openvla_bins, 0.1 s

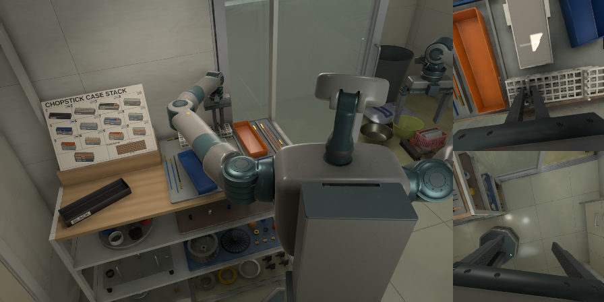R 695 -114 1164, 7 79 61, 99 0 -11, 128. L -37 -122 1601, 7 79 61, -97 19 -14, 20. Base. Camera 951, -7 -79 -61

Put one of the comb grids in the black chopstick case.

128 128 128 128 128 128 255 128 128 128 128 128 128 0 128 128 128
